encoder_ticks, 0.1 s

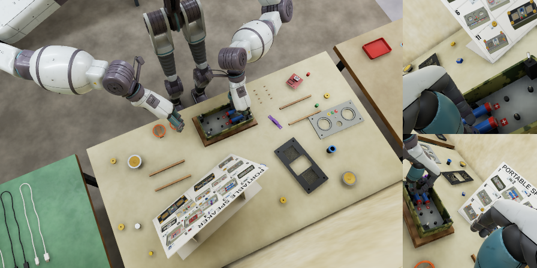R joints 38 77 -47 139 56 -55 28, 440 -236 192, -1 0 -100, 82 57 -1, 119, tips 21 -14 152, 30 130 154, 6 130 155. L joints 24 29 -46 128 5 -97 56, 481 57 60, -5 0 -100, -100 -7 5, 0, tips 22 -43 154, 24 -70 155, 8 -54 93. Torso joints 568. Base. Camera 861 -262 1185, -29 12 -95, 41 91 -1
2482,2928,1509,3628,2680,1425,2368,119,21,-14,152,30,130,154,6,130,155,2320,2378,1525,3500,2108,946,2682,0,22,-43,154,24,-70,155,8,-54,93,568,0,0,2048

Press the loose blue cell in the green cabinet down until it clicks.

2482,2928,1509,3628,2680,1425,2368,119,21,-13,152,30,130,154,6,130,155,2319,2378,1525,3501,2108,947,2682,0,22,-49,154,25,-64,155,8,-54,93,568,0,0,2048
